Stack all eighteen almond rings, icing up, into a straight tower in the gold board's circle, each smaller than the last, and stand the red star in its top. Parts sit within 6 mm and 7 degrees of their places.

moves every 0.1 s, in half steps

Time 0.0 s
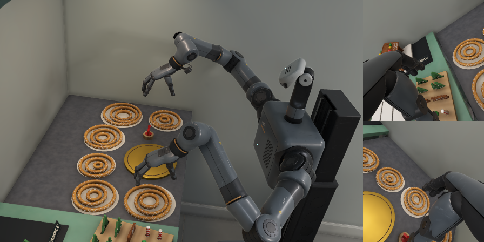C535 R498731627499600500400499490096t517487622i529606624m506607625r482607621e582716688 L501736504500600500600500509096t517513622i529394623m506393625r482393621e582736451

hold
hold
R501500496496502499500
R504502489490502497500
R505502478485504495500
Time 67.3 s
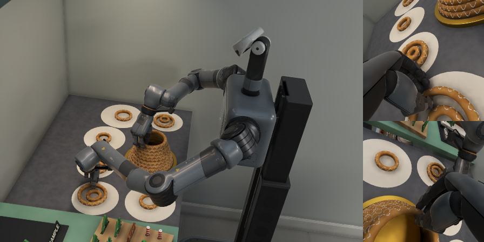C535 R487774593509599513443516419009t516533624i524558625m506558625r486542556e543740681 L439804562500600493509493401019t517471623i525435625m506437624r487460566e507735487

Rt500499500i500502500m500502500 Lt500496500i500504500m500505500
Rt500499500i500502500m500502500 Li500504500m500505500
Rt500495499i501507499m500506499r500499502 Lt500496500i500505500m500505500
Rt500493499i501509499m500508499r500499505 Lt500501500i499505500m500499500
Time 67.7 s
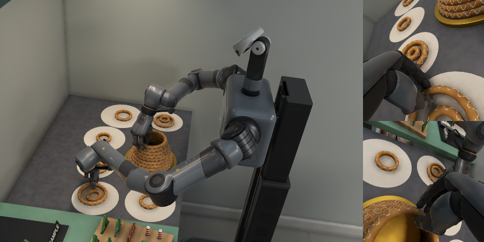C535 R487774593509599513443516419017t516530623i525563625m506563624r487542557e543740681 L439804562500600493509493401012t517469624i525439625m506442625r487460566e507735487

Ri501507500m500506500r500498506 Li499506500m500499500
Rt501497500i500503500r500499506 Li499506500
Rr500500505 Li499507500
Rr500500504 Lt501495499i500504498m500503499
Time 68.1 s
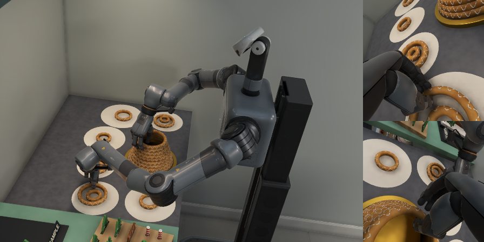C535 R487774593509599513443516419025t517525623i525568625m506567624r487540565e543740681 L439804562500600493509493401012t517471624i524444626m506440625r487460566e507735487

Lt502484496i499508496m500508497r500500498
Rt500501500 Lt503474490i499512494m500512494r500500497
R498498499 Lt503472489i499515494m500512494
R500488500 L501492496r500500497e495488494
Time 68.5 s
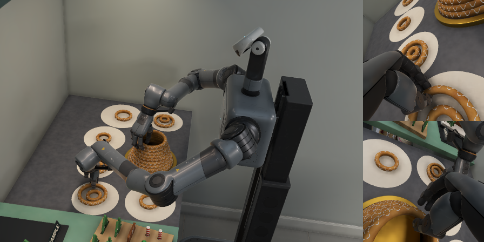C535 R486773593509599513443516419025t517526623i525568625m506567624r487540566e543740681 L439804562501600492509492401007t516467623i524444625m506443624r487460564e507735487

R499474502 L501476498m500512494r500500497
R497462518498498499500 L500448500498498499500r500500497
R494460538498496499500 L505428506496496499500r500500497
R491470568497492501500 L516414522496492501500
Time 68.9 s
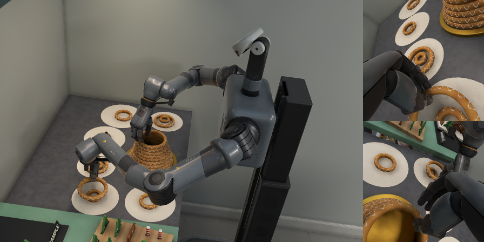C535 R485766598508599512445515418025t517526623i525568625m506567624r487540566e544736683 L440793562501600491511490401007t516467623i524445625m506444624r487460560e506730484

R488486593495490503500 L531412541498486499500r500499497
R485496607492488504500 L541412555498478499500
R485500608492488504500 L548418559498474499500
R485504608492486504500 L552422562500472500500t504473489r500499499
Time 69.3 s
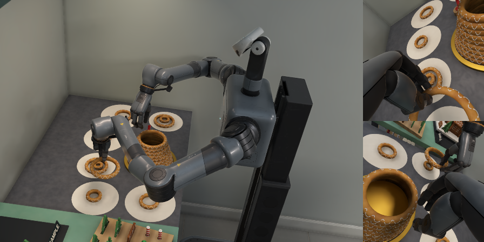C535 R482765621504600508452509413025t517526623i525568625m506567624r487540566e558728692 L450774574502599490527489404007t516467623i524445625m506444624r487459557e505724482

R484508604492486504500 L552428562500472500500
R484512598494488505500 L556436570500470500500e483480520
R488518586495488503500 L560448575501468498500
R490520566496490501500 L565464581501468498500
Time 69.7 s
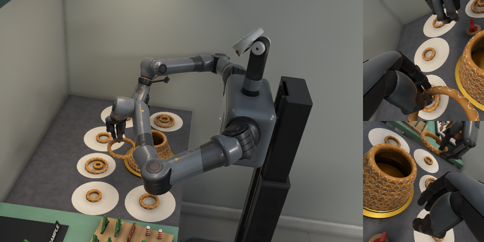C535 R479768640501600503461503408025t517526623i525568625m506567624r487540566e567724696 L462762589505599491548489413007t516467623i524445625m506444624r487458557e502721485

R493518544 L568478584501470498500
R497510522500498500500 L569490582500472500500
L570496583500474500500
L567502580502478501500
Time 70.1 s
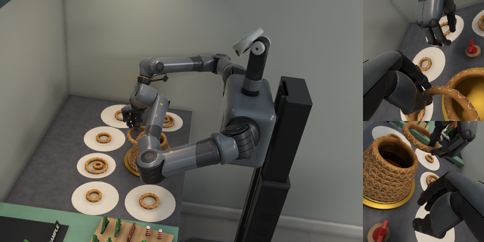C535 R478770645501600502462502407025t517526623i525568625m506567624r487540566e568724696 L477760607507599492564489424007t516467623i524445625m506444624r487458557e498723499

R500500500 L558508570502482501500
L541520549500488500500
L525526529500492500500
L511518512
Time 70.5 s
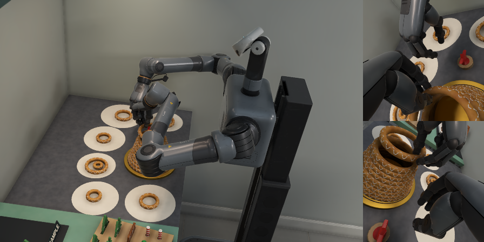C535 R478770645501600502462503407025t517526623i525568625m506567624r487540566e568724696 L485764616507599493571490430007t516467623i524445625m506444624r487458557e497726511

hold
hold
hold
hold
R498500499 L497500501 B499500500
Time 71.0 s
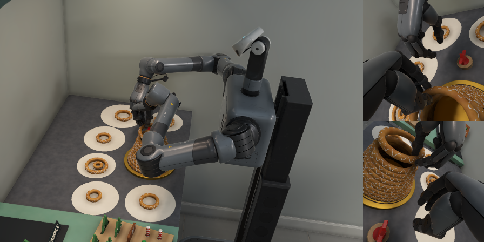C535 R478770645501600502462503407025t517526623i525568625m506567624r487540566e568724696 L485765616507600493571490430007t516467623i524445625m506444624r487458557e497727511

R494500500 L494500500 B497500500
R491498501 L492498500 B495500500
R489498501 L489498501 B494500501
R485500500 L485498502 B492500501
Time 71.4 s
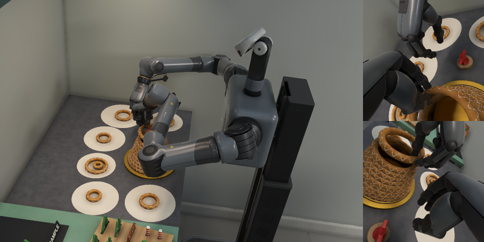C535 R478770645501600502462503407025t517526623i525568625m506567624r487540566e568725695 L485764616507600493571490430007t516467623i524445625m506444624r487458557e499727511

R479500500 L481500500e496488501 B490500501
R477498501 L477500501e496488501 B489500501
R476498503 L475498500 B487500501
R474500502 L474498502 B486500500
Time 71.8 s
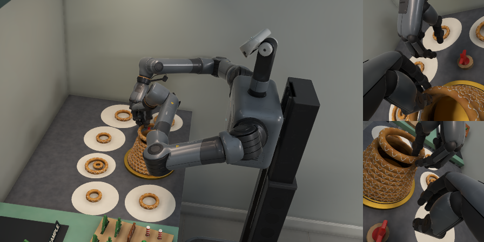C535 R478770645502600502462503407025t517526623i525568625m506567624r487540566e568727693 L485765616507599493571490430007t516467623i524445625m506444624r487458557e503725511

R474500502 L474500502 B485500500
R472500502 L472500504 B485500501
R468500502 L468500501 B484500501
R466498502 L468500501 B484500501
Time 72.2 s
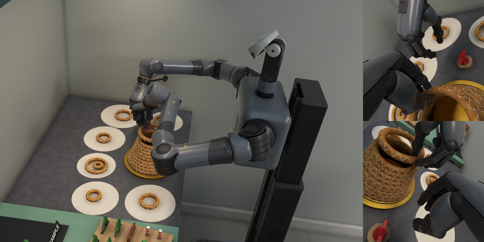C535 R478770645502600502462503407025t517526623i525568625m506567624r487540566e569729690 L485765616507599493571490430007t516467623i524445625m506444624r487458557e509724511

R468500502 L468500502 B484500500
R470498503 L470498503500500500500 B484500500
R470500503 L468498502 B484500500
R472500504 L470500501 B485500500
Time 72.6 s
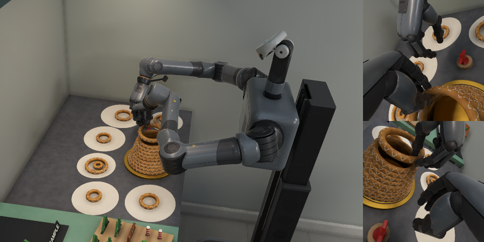C535 R478770645502600502462502407025t517526623i525568625m506567624r487540566e570730687 L485764616507599493571490430007t516467623i524445625m506444624r487458557e515723513

R472500502 L472500502 B486500500
R473500500 L474500502 B487500500
R476500503 L477500501 B487500500
R480498502 L481500500 B489500499
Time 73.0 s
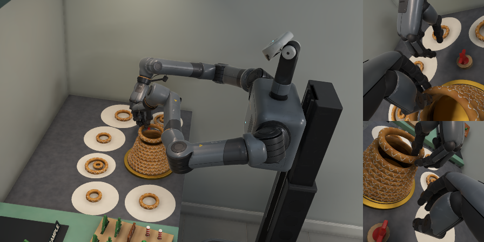C535 R478770645502600502462503407025t517526623i525568625m506567624r487540566e570731684 L485765616507599493571490430007t516467623i524445625m506444624r487458557e521723514

R485500502 L485498502 B491500499
R485500502 L485498502 B493500499
R487502500 L487500500 B494500500
R492500500 L492500500 B496500500
